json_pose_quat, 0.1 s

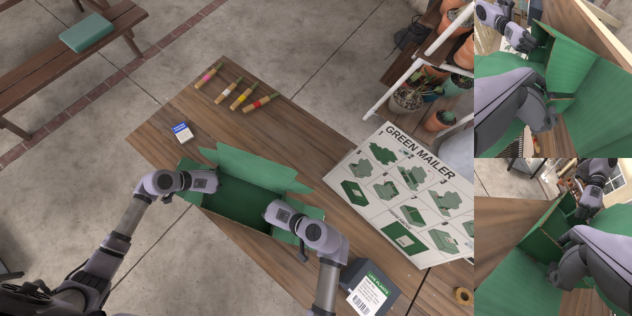R 344 -79 28, 29 -1 -96, 6 100 1, 0, tips 17 37 107, 21 50 109, 5 45 64, -12 43 56, -28 40 51. L 402 165 38, 61 -4 -79, 6 100 -1, 0, tips 13 -36 108, 21 -49 109, 5 -45 62, -12 -43 56, -28 -40 51. Base. Camera 214 17 811, 35 11 -93, 31 -95 0
{"right": {"position": [0.344, -0.079, 0.028], "rotation": [0.146, 0.031, 0.989, -0.002], "gripper": 0.000, "thumb": [0.017, 0.037, 0.107], "index": [0.021, 0.050, 0.109], "middle": [0.005, 0.045, 0.064], "ring": [-0.012, 0.043, 0.056], "little": [-0.028, 0.040, 0.051]}, "left": {"position": [0.402, 0.165, 0.038], "rotation": [0.325, 0.029, 0.945, -0.014], "gripper": 0.000, "thumb": [0.013, -0.036, 0.108], "index": [0.021, -0.049, 0.109], "middle": [0.005, -0.045, 0.062], "ring": [-0.012, -0.043, 0.056], "little": [-0.028, -0.040, 0.051]}, "base": [0.000, 0.000, 0.000]}

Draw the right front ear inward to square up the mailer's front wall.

{"right": {"position": [0.342, -0.081, 0.022], "rotation": [0.155, 0.029, 0.988, -0.005], "thumb": [0.019, 0.057, 0.096], "index": [0.020, 0.030, 0.093], "middle": [0.005, 0.045, 0.063], "ring": [-0.012, 0.043, 0.055]}, "left": {"position": [0.402, 0.166, 0.038], "rotation": [0.420, 0.025, 0.907, -0.013], "thumb": [0.020, -0.059, 0.093], "index": [0.020, -0.031, 0.093], "middle": [0.005, -0.045, 0.063], "ring": [-0.012, -0.042, 0.056], "little": [-0.027, -0.040, 0.051]}}
